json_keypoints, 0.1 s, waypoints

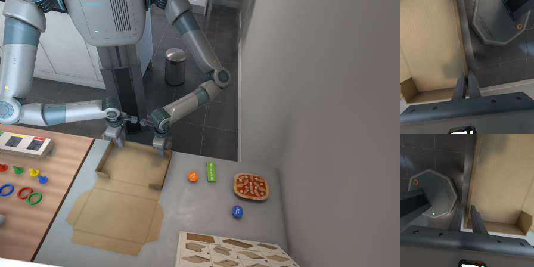R 414 -72 835, 0 0 -100, 87 -49 0, 22. L 515 109 831, 0 0 -100, -87 49 0, 8. Base. Camera 1060 -5 1757, -52 29 -80, 34 93 12
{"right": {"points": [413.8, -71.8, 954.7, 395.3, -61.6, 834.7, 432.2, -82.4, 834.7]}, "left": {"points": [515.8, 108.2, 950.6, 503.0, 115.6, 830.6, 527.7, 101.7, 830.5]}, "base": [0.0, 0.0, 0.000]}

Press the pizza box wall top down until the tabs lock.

{"right": {"points": [416.3, -72.8, 986.0, 396.3, -61.5, 866.4, 433.1, -82.3, 865.7]}, "left": {"points": [517.0, 108.0, 950.6, 506.5, 113.2, 830.8, 524.2, 103.2, 830.5]}, "base": [0.4, -0.1, -0.001]}
